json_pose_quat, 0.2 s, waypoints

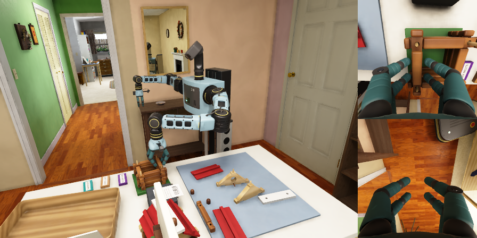R 310 -539 159, 0 0 -100, 26 96 0, 26, tips 18 -21 131, 19 21 131, -19 22 131, -19 -21 131. L 514 315 104, 2 0 -100, 99 -16 2, 25, tips 18 21 131, 19 -21 131, -19 -21 131, -19 21 131. Base. Camera 831 1173 674, -43 -83 -36, -88 48 -5
{"right": {"position": [0.310, -0.539, 0.159], "rotation": [0.001, -0.133, -0.991, 0.001], "gripper": 0.026, "thumb": [0.018, -0.021, 0.131], "index": [0.019, 0.021, 0.131], "middle": [-0.019, 0.022, 0.131], "ring": [-0.019, -0.021, 0.131]}, "left": {"position": [0.514, 0.315, 0.104], "rotation": [0.007, 0.760, 0.650, 0.009], "gripper": 0.025, "thumb": [0.018, 0.021, 0.131], "index": [0.019, -0.021, 0.131], "middle": [-0.019, -0.021, 0.131], "ring": [-0.019, 0.021, 0.131]}, "base": [0.000, 0.000, 0.000]}

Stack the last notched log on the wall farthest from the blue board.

{"right": {"middle": [-0.019, 0.021, 0.131]}, "left": {"position": [0.511, 0.336, 0.134], "gripper": 0.026, "ring": [-0.019, 0.022, 0.131]}}
